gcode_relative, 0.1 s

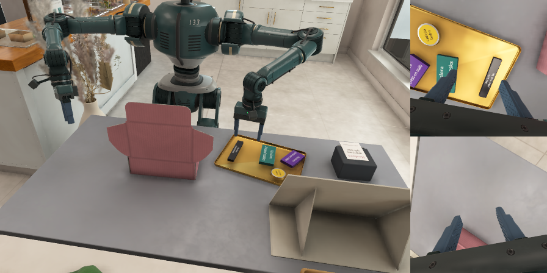R 529 -300 183, 29 17 -94, -66 -67 -33, 60. L 399 330 131, -1 0 -100, -13 -99 0, 75. Base. Camera 1309 327 720, -82 -14 -56, -19 98 3

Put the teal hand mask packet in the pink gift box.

M100 (base) -8.3 13.8 0.4
